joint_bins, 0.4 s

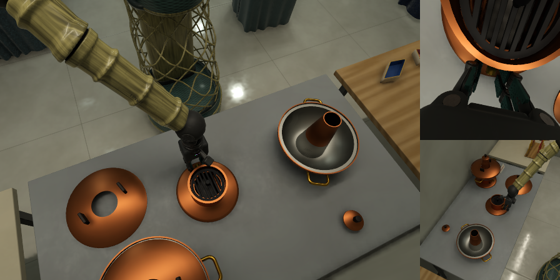R joints 113 28 31 100 -79 -38 -120, 770 -206 33, 12 0 -99, -2 -100 0, 34. Torso joints 684. Base. Camera 1075 -312 882, -39 20 -90, 42 91 2

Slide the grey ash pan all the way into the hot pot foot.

139 126 121 145 115 134 146 89 128 128 128 128
